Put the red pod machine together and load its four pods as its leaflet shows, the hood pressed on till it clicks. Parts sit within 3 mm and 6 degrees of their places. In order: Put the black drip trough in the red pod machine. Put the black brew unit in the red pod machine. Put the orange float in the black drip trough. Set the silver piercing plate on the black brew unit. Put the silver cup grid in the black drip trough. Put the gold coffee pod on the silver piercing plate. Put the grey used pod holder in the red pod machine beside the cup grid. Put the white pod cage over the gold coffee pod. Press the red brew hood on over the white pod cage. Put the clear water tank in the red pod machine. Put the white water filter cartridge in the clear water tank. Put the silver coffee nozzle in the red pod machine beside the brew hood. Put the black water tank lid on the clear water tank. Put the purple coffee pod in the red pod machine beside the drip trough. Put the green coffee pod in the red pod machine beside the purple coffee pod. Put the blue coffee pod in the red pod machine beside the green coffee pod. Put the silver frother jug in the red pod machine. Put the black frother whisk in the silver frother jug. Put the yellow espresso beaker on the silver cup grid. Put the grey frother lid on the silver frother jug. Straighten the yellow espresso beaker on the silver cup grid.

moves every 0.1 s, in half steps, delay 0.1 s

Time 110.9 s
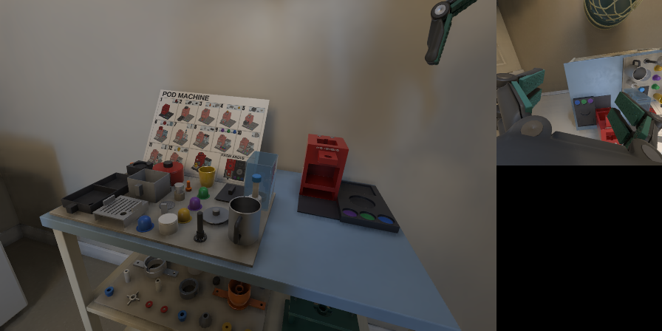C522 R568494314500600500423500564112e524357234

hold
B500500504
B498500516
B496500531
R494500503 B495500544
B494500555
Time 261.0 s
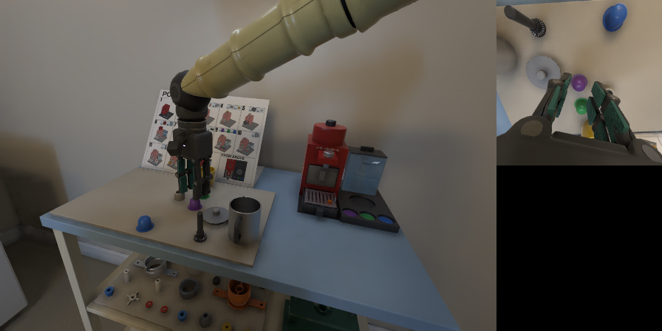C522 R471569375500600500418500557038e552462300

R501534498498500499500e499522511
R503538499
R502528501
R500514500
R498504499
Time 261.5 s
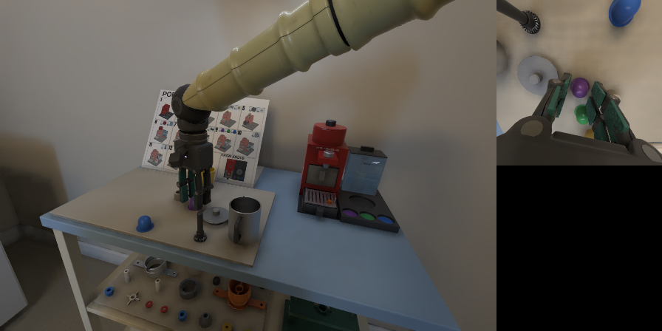C522 R471576375500600499418501557039e552466302

hold
R498500499500500500482
hold
hold
hold
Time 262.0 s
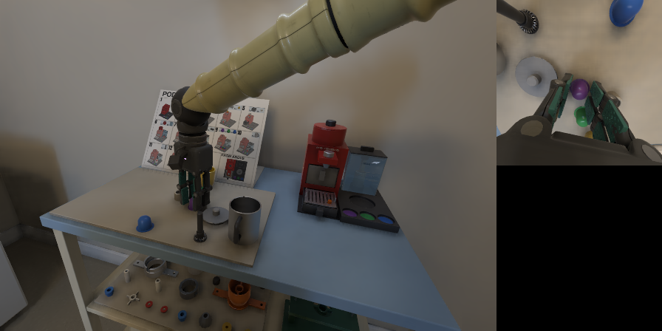C522 R471577374500600500418500557025e551466302

hold
R500498500500500500493
R500498500500500500504
hold
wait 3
R503476499
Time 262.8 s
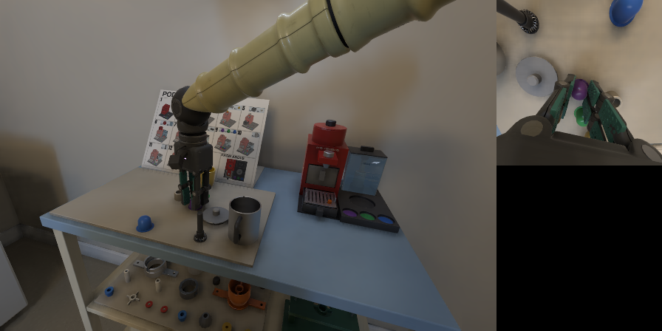C522 R471577374500600500418500557025e551466302

R508452498e514480483
R526438489500498500500e531476469
R552440481500496500500e546474454
R571442475500494500500e557476442
R583446473498492499500e563480436
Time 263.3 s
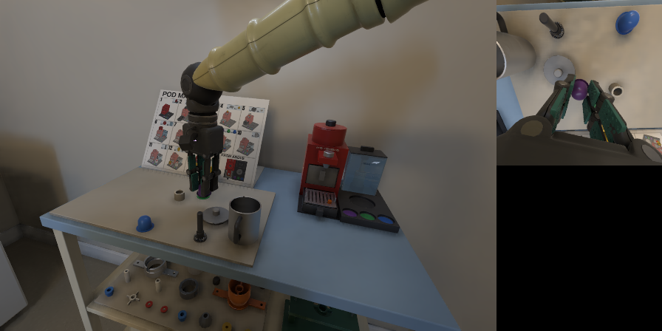C522 R479563372500600500416500555025e558461295

R589452471498490499500e564486435
R592458473498490499500e564492435
R597472473498490499500e564502435
R601488474498490499500e561510435
R604500477498492499500e557516438
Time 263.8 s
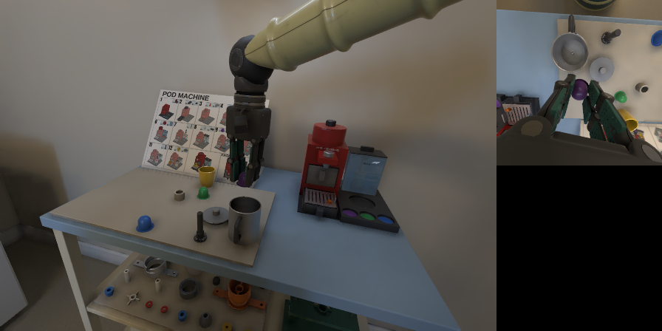C522 R505552364500600500412500547025e576458277

R604506482498492499500e554524443
R602512485499490497500e550526447
R603518488501490498500e544526449
R604518493500490500500e539528453
R605516501498490499500e533528461
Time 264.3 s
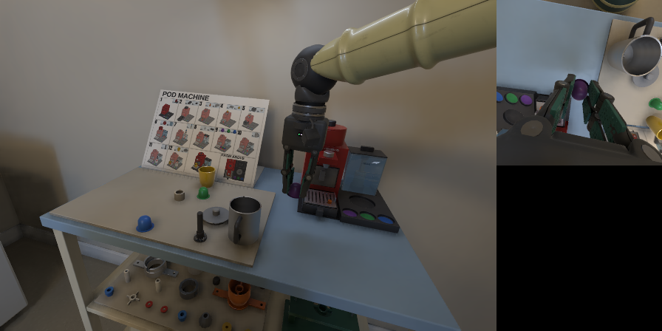C522 R534556360500600500408500539025e591464261

R603518509499492497500e525524471
R600518518501492498500e518522480
R596516533501490498500e509522496
R590516543501490498500e502522513
R575524550501492498500e494522527
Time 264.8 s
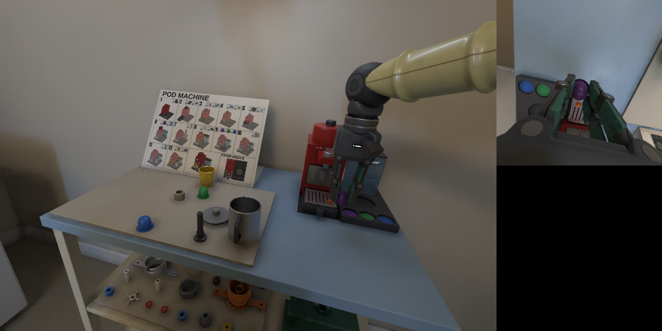C522 R562560365500600499405500530025e597472254

R554530551501492498500e490524535
R533540536
R513542521
R502528508
hold
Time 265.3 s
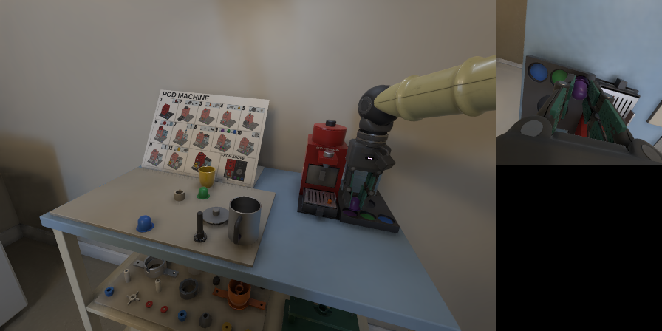C522 R574570375500600499403501526025e596478261

hold
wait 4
R497498501
hold
hold
hold
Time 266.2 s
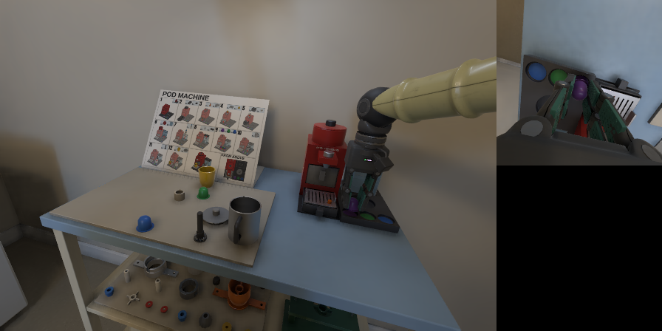C522 R573571375501600500403501526025e595478262

R498506499497498501500
R497512496496498503500
R499516497
R499514497
hold
hold
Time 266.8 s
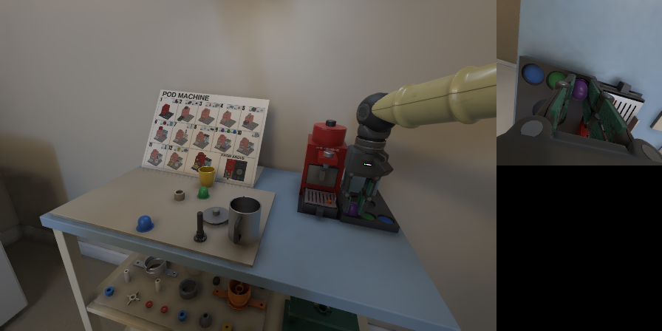C522 R573574374499600498403500525025e595479263

hold
R499502502
R499506502500500500510
R498504499500500500506
hold
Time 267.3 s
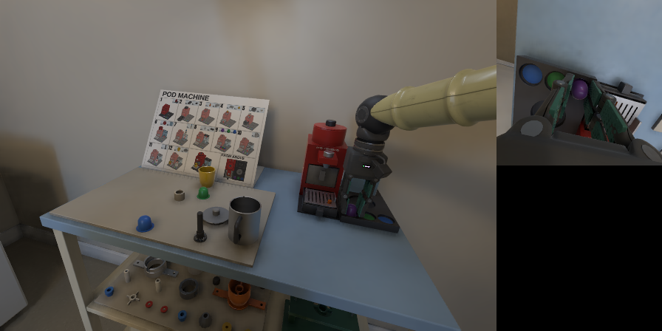C522 R573575374499600498403500525035e595480263

hold
hold
hold
R500480500
R498456499e502490492
R495436497
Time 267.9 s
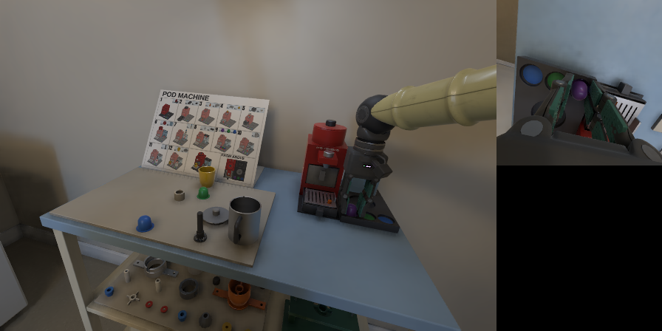C522 R573573374499600498403500525031e595479262

R493426492
R489420487
R483422481e504474477
R469444474
R455472466498500499503
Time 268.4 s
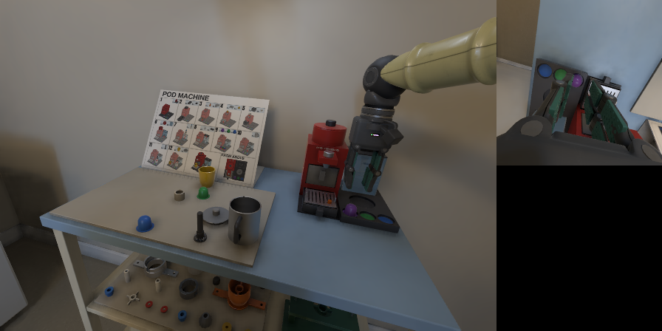C522 R571553372499600499403500525031e596472257

R432494467
R410510469500500500500e496490498
R400518479e490494515
R398520494500500500504e480492532
R396520507e471492548
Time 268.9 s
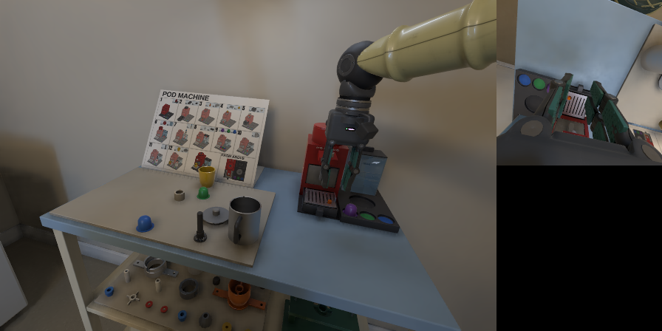C522 R551552363500600499403500525034e595468255

R397518514
R399518522
R400520527e454494563
R401520530502500501500e454500563
R402518533e448500565
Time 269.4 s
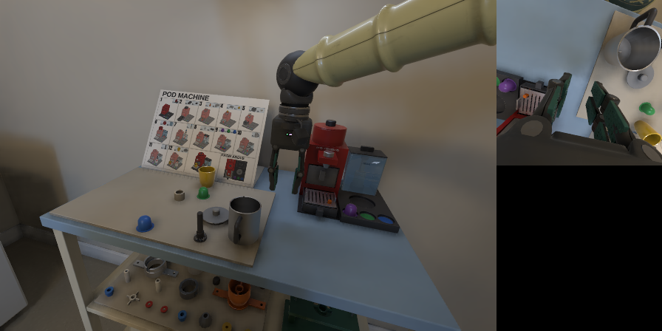C522 R523558368501600498403501525038e584465271

R402518537e443500567
R404518538e438504566
R404518541e436506565
R408518543e433508564
R407520545e429510562
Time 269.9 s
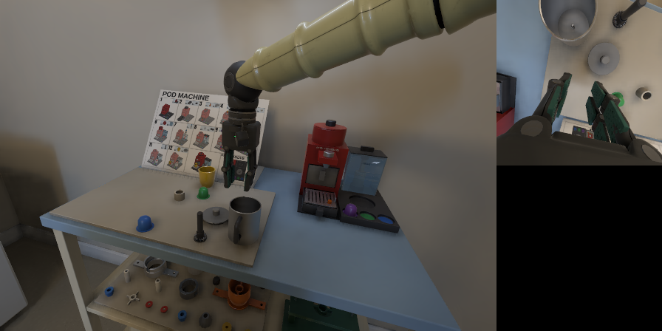C522 R496563378501600499403501525038e567465290

R410522544502500501500e430512557
R427518537e443514546
R446516527e459516532
R473510515
R491504504
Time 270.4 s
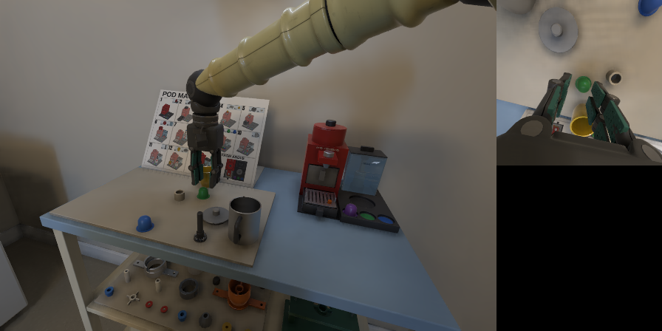C522 R475568388500600499403501525038e550469305

hold
hold
hold
hold
R503500499
hold
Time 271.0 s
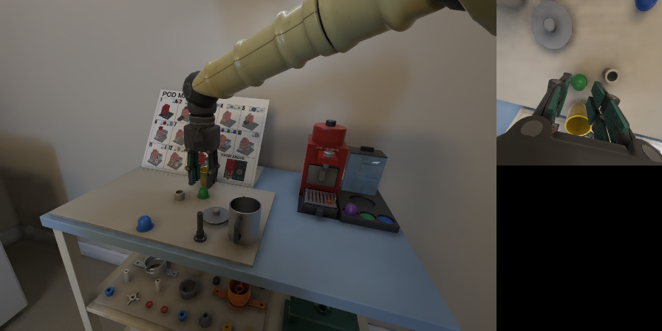C522 R473569389500600500403500525038e549469305

hold
hold
R499518497503502499500
R499534497
R498536499
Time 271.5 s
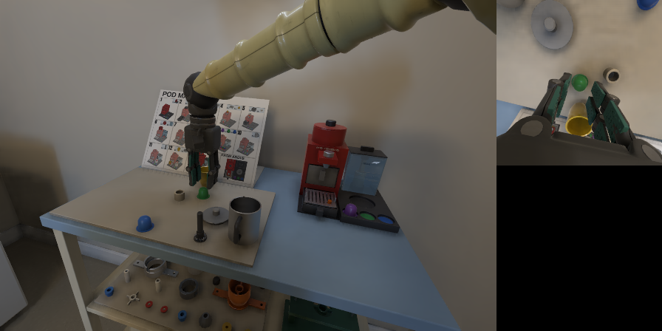C522 R474571389500600501403500526038e549469305

R500528500e501518507
R500516500
hold
hold
R498498499500500500482
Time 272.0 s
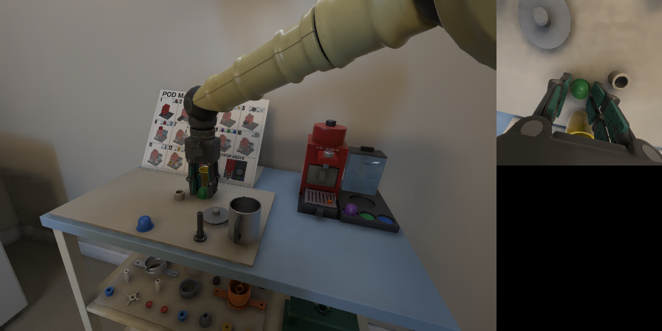C522 R474577389500600501403500526038e549473307

hold
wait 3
R500500500500500500494
hold
hold
R504480497
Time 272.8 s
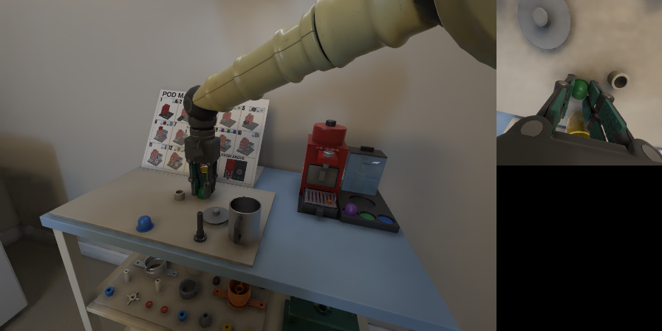C522 R474577389500600501403500526024e549472306

R512462495
R535458487e531482473
R560468478e551488462
R582482472e563490452
R595488468e567490445
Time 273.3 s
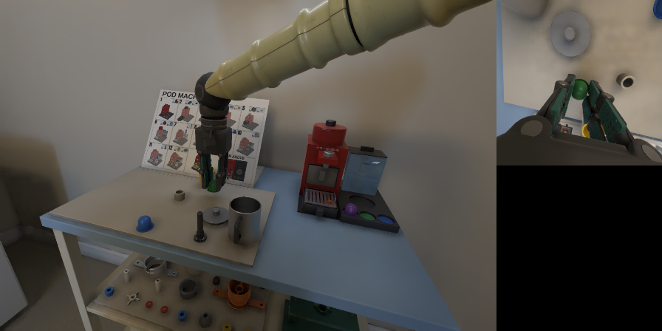C522 R484569385500600501403500526024e555468301

R599490465e569496442
R598490467e567500441
R601490469e562502441
R601492471e559504439
R601492471e556506440
